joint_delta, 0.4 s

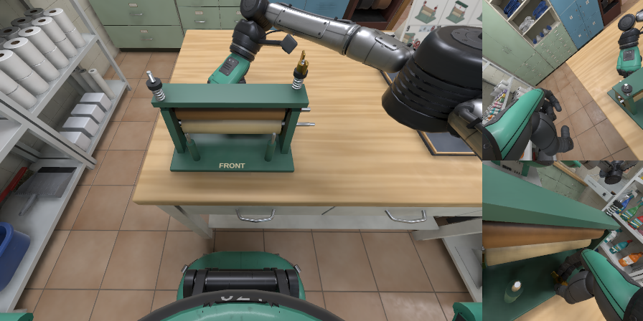R joints 99 11 -90 55 126 -89 -87, 526 24 29, -8 -4 -100, -66 75 2, 11, tips 15 33 124, 24 61 125, 7 57 125, -10 40 66, -21 39 60. L joints 92 85 -36 127 90 -97 40, 420 308 279, 1 0 -100, -100 0 -1, 18, tips 17 -24 107, 17 -70 107, 6 -43 74, -10 -40 66, -21 -39 60. Torso joints 158. Base. Head 0 46. Camera 179 0 380, 50 0 -86, 0 -100 0

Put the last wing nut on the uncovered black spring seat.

R529496525493506465522489t502512496i499493498m499498498r500500496l501501495 L500501500500500500500500t499501500i500500500m500500500r500500499l500500500 B500500500
